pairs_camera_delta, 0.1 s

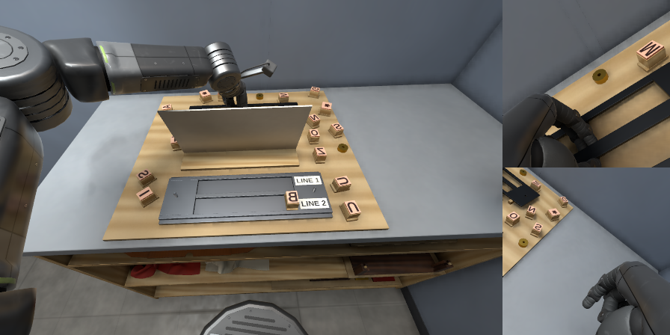R 423 -53 267, -5 67 74, -9 -74 67, 25, tips 15 19 125, 15 74 125, 6 43 74, -10 40 66, -22 39 60. L -25 -167 635, 14 62 77, 3 77 -63, 10, tips 15 -35 124, 22 -61 125, 8 -61 125, -10 -40 61, -21 -39 55. Base. Head 7 42. Camera 1272, -2 -63 -77

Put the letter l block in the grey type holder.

R: position x=+0 y=+0 z=+0 grip=+1 thumb thumb_x=+0 thumb_y=+0 thumb_z=+0 index index_x=+0 index_y=-1 index_z=+0 middle middle_x=+0 middle_y=+0 middle_z=+0 ring ring_x=+0 ring_y=+1 ring_z=-1 little little_x=+0 little_y=+0 little_z=+0 | L: position x=+0 y=-2 z=-2 rotation rx=+0.1 ry=+0.0 rz=+0.0 grip=-10 thumb thumb_x=+4 thumb_y=-33 thumb_z=-17 index index_x=-2 index_y=+18 index_z=-7 middle middle_x=-3 middle_y=+17 middle_z=-9 ring ring_x=+0 ring_y=+0 ring_z=-3 little little_x=+0 little_y=+0 little_z=-2 | base forward=+0 left=+0 turn_left=+0.0
